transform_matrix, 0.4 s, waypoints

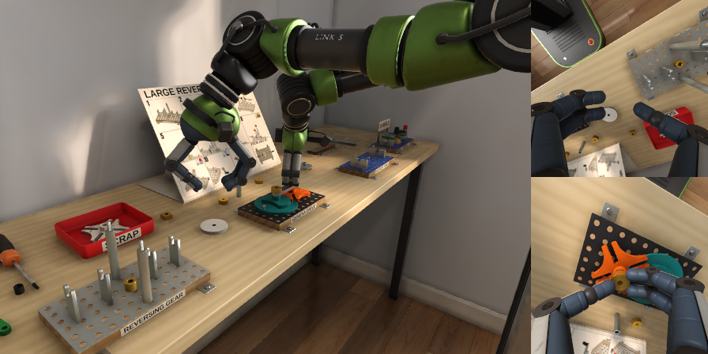R 425 -35 858, 1 1 -100, -48 87 1, 13, tips 0 -14 126, 12 16 131, -12 16 131. L 379 274 949, 0 -1 -100, 55 83 -1, 34, tips 0 26 129, 12 -25 131, -12 -24 130. Base. Camera -21 654 1177, 57 -74 -35, -79 -62 2
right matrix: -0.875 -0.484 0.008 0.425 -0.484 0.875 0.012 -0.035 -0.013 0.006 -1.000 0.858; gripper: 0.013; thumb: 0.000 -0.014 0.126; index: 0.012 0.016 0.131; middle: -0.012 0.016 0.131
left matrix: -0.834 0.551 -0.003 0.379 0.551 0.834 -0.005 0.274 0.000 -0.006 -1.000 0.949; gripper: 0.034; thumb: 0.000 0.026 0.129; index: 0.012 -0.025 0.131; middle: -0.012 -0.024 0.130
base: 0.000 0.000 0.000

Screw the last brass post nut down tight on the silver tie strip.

right matrix: -0.803 0.596 0.007 0.424 0.596 0.803 0.000 -0.035 -0.005 0.004 -1.000 0.856; gripper: 0.001; thumb: 0.000 -0.006 0.123; index: 0.012 0.007 0.125; middle: -0.012 0.006 0.125
left matrix: -0.834 0.552 -0.001 0.379 0.552 0.834 -0.003 0.275 -0.001 -0.003 -1.000 0.949; gripper: 0.033
base: 0.001 0.000 0.001
